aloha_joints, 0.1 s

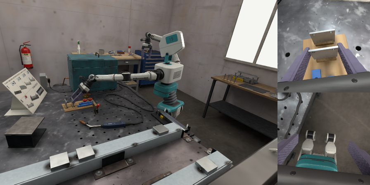R joints 152 3 -115 67 -27 102 -124, 373 -3 382, 0 0 -100, 0 -100 0, 128. L joints 94 72 -110 39 66 -49 -124, 442 896 70, 19 69 -70, 96 -27 -1, 70. Torso joints 307. Base. Camera -761 1492 719, 57 -72 -39, -75 -65 10
[1.643, 1.265, -1.917, 0.677, 1.152, -0.863, -2.162, 0.54, 2.655, 0.052, -2.006, 1.164, -0.470, 1.778, -2.165, 1.00, 0.307, 0.000, 0.000, 0.000]

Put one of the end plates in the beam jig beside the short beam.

[1.715, 1.282, -1.889, 0.702, 1.119, -0.934, -2.172, 0.42, 2.655, 0.053, -2.006, 1.166, -0.470, 1.777, -2.164, 1.00, 0.307, 0.000, 0.000, 0.000]
